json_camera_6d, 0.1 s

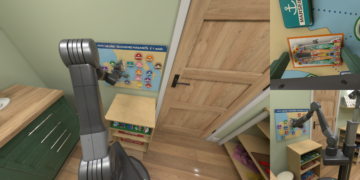R -130 -222 855, 19 -64 74, 0 76 65, 101. Base. Head -40 40. Camera 742, 0 -77 -64
{"arm": {"position": [-0.130, -0.222, 0.855], "rotation": [0.982, 0.121, -0.144, 0.003, 0.758, 0.652], "gripper": 0.101}, "base": [0.000, 0.000, 0.000], "head": [-0.699, 0.694]}

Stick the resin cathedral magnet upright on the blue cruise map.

{"arm": {"position": [-0.131, -0.222, 0.855], "rotation": [0.982, 0.119, -0.145, 0.003, 0.762, 0.648], "gripper": 0.101}, "base": [0.000, 0.000, 0.000], "head": [-0.698, 0.694]}
